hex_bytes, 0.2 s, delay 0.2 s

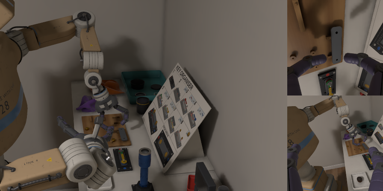R -146 584 983, -24 7 97, 92 33 20, 126, tips 0 -74 146, 0 74 147. L -79 846 1415, 42 91 -3, 89 -41 21, 29, tips 0 23 130, 0 -22 131. Base. Camera 1716, 1 44 90, 100 -3 0

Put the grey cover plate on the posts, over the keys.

7FF8077FB8008008000008008008008008008007F98358A7A298A67E9C49800800800800800800800800800
